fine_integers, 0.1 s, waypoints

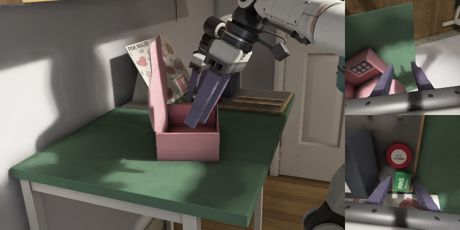R 536 -355 828, 30 -14 -94, 45 89 1, 65. L 506 206 945, 46 1 -89, 33 93 18, 50. Camera 481 904 1200, 10 -94 -33, -99 -9 -5
53625,-35496,82828,6526,27286,-950,6479,50631,20585,94540,5080,26175,1343,4998

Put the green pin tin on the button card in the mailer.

53633,-35458,82803,6516,27269,-948,2479,50621,20616,94528,4954,26206,1352,4998
